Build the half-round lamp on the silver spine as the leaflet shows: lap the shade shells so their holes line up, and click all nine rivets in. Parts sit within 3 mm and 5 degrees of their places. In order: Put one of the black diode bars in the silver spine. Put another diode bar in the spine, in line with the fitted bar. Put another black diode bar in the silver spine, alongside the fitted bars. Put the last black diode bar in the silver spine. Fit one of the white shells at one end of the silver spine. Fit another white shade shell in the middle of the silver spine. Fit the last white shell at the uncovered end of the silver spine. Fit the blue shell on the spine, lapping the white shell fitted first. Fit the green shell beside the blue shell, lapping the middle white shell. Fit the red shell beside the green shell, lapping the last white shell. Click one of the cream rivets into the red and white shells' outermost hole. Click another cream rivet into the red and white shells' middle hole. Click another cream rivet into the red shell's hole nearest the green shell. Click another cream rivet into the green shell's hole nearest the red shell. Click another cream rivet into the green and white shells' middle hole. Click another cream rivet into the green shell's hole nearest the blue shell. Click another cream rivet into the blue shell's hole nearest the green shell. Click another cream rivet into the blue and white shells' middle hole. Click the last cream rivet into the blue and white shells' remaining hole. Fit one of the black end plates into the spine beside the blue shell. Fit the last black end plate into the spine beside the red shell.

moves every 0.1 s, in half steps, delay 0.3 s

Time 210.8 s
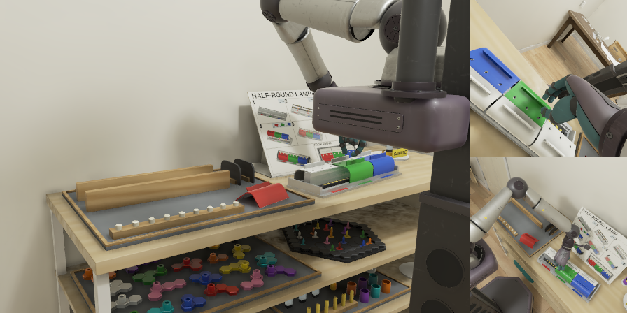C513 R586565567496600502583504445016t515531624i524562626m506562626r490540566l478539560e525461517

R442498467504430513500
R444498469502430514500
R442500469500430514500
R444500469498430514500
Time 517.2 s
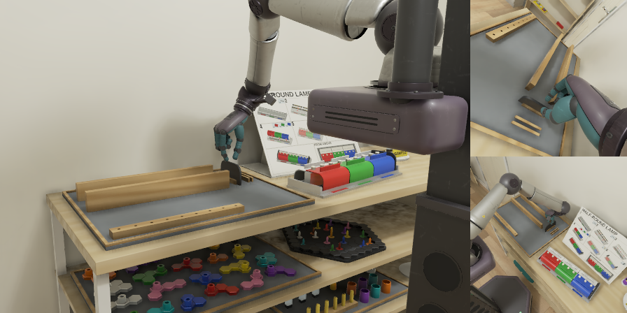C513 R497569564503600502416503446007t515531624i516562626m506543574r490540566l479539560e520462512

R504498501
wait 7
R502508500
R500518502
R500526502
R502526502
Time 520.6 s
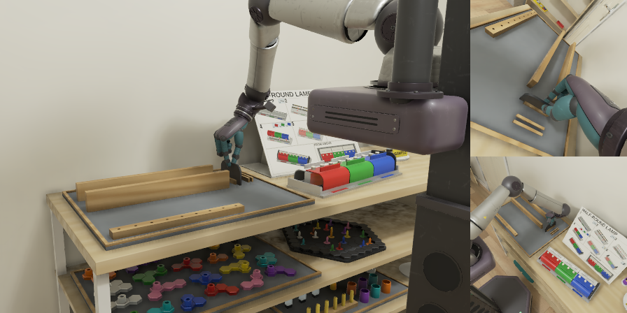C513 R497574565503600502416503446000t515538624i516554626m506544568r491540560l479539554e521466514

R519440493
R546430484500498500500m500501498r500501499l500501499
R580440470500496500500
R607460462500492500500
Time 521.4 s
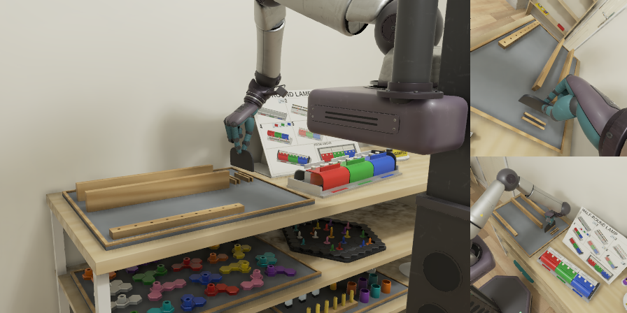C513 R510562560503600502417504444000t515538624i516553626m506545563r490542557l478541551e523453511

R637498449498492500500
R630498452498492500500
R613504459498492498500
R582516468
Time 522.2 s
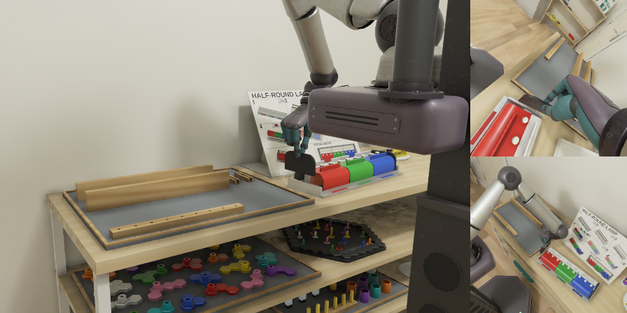C513 R549563546503600502423503437000t515538624i516553626m506545563r490543556l478542551e533448516

hold
hold
R502498498
hold
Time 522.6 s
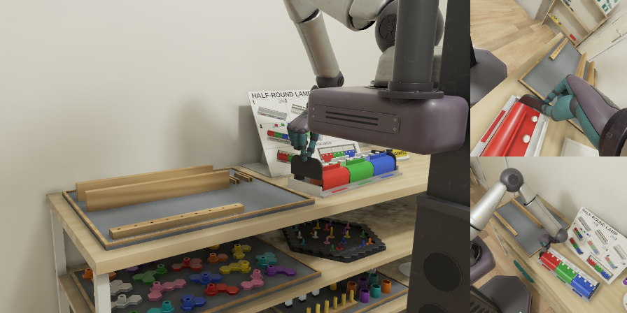C513 R551564545503600502423503436000t515538624i516553626m506545563r490543556l478542551e533448516

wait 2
R504506501497504505500
R509512503493510509500
R509516505493510509500
R507518503495508507500
R504520501
R504522497
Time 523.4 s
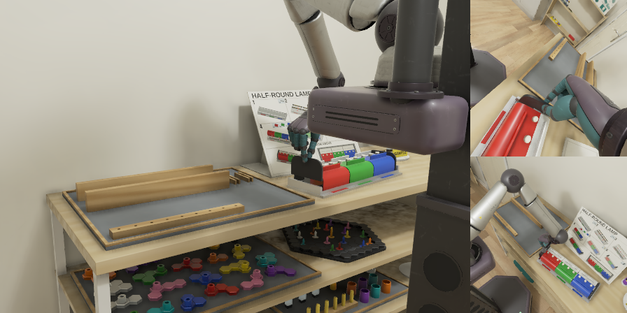C513 R551565545501600500422501438000t515538624i516553626m506545563r490543556l478542551e534449518

R502524498
R502524500
R502518500
hold
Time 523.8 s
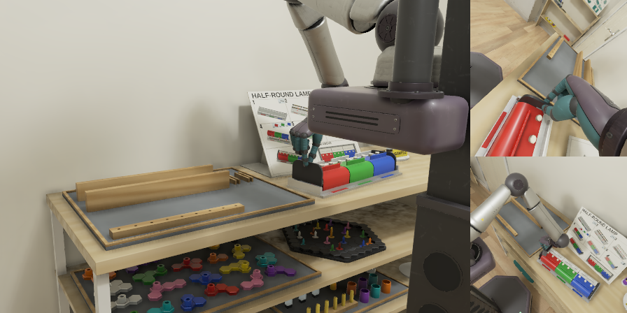C513 R552569546498600498420497441000t515538624i516553626m506545563r490543556l478542551e537453521

hold
hold
hold
Rt501506498i501494498
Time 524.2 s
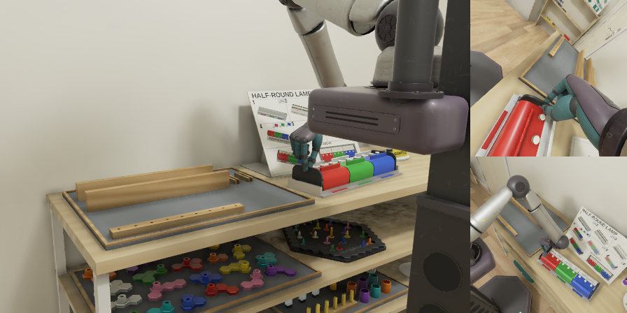C513 R552572546498600498420497441000t515538624i516554626m506545563r490543556l478542551e537455522

Rt500499500i500499500
R502500498t500498500i500502500
Rt500495500i500504499
Rt500492500i499508499m500500502r500499502l500499501
Rt500491500i499509499m500499505r500497503l501497503
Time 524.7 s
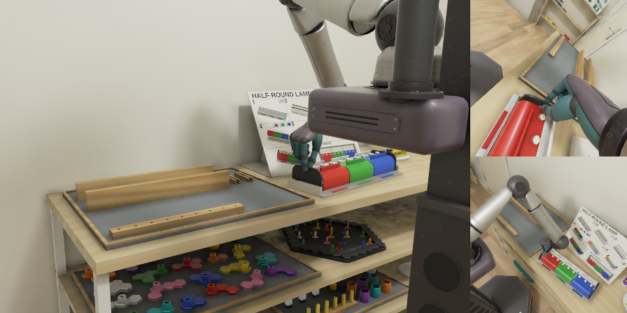C513 R552572546498600498420498441000t515537624i516555626m506545563r490543556l478542551e537455522

Rt500492501i499505500m500499504r500498506l500499504
Rt501493501m500499507r500499504l501499503
R502498500t501493501i500499500r500500503l501500505
Rm500500505r500500502
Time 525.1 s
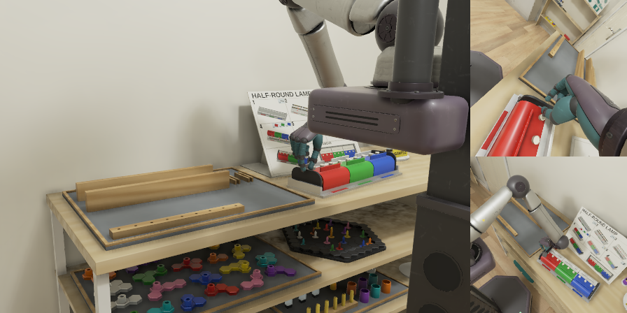C513 R552572546498600498420497441007t515532623i515563625m506544567r490540559l478540553e537455522

Rt501493501i500499500r500500502l500499504
Rt500493502m500500502r500500502l500500502
Rt500493502r500500502
Rt500493502r500500502
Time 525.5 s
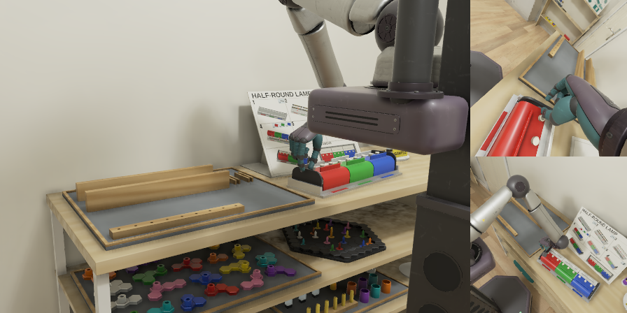C513 R552572546498600498420497440008t515531623i515563625m506543573r490540563l479539559e537455522

Rr500500502
R504490499t500483501i499508500
R505472493t500482500
R505448483t500481500i500506500
R505428469t500483500
R500416453t500499500
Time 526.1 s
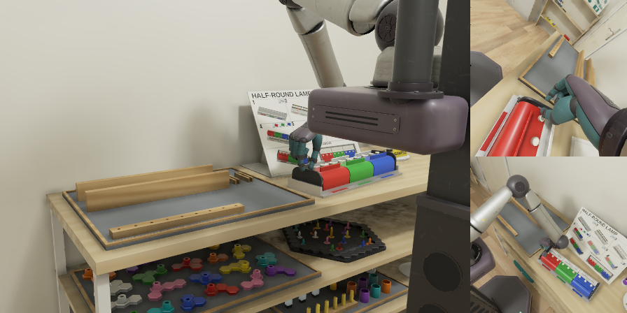C513 R551571545498600498420497440012t515528624i515566625m506543574r490540566l479539559e537454521

R499410445t500509500
R499414445t500512500
R500424451
R500444464
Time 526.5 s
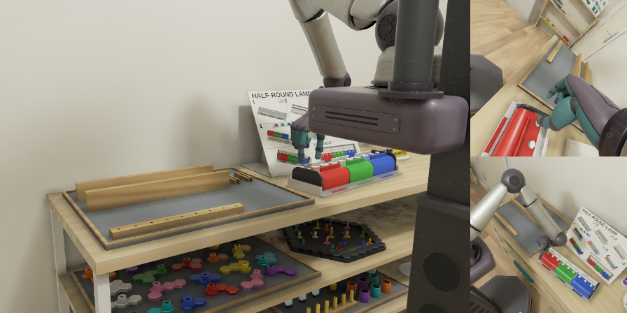C513 R552562542498600498420498441030t515511624i515570625m506543574r490540566l479539559e536446517

R500466478
hold
hold
hold
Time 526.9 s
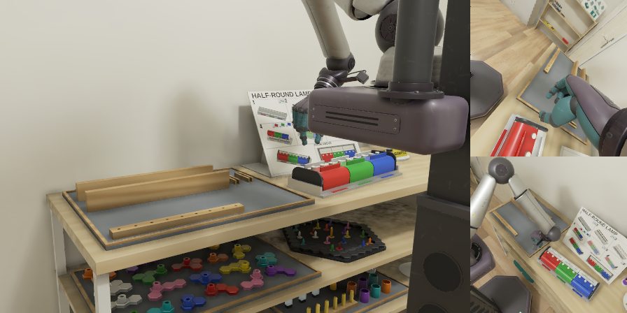C513 R552549534498600499420498441019t516523624i515570625m506543574r490540566l479539559e535434508

hold
hold
hold
hold
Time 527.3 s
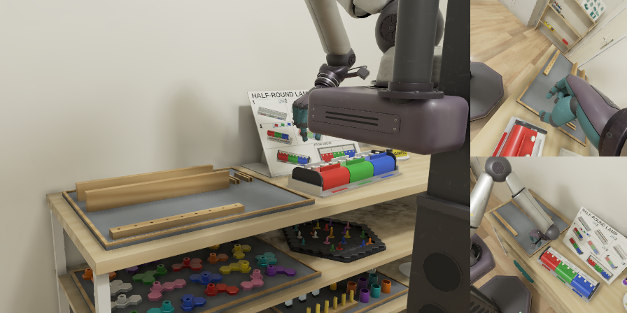C513 R552547533498600498420498441019t516523624i515570625m506543574r490540566l479539559e535433507

hold
hold
hold
hold
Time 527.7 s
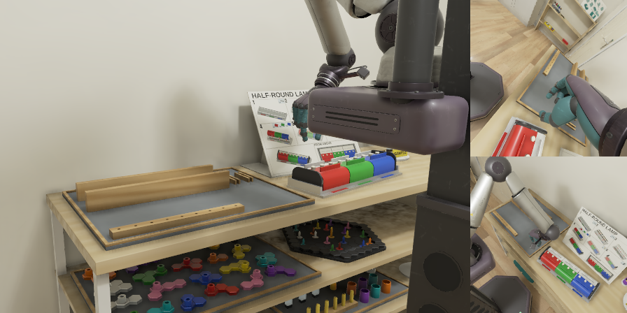C513 R552547533498600498420497441019t516523624i515570625m506543574r490540566l479539559e535433507

hold
hold
hold
hold
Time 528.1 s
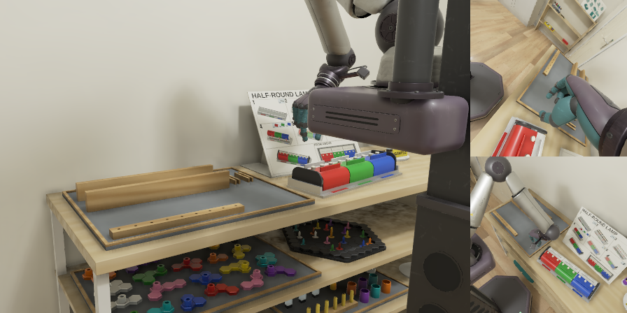C513 R552547533498600498420497441019t516523624i515570625m506543574r490540566l479539559e535433507

done
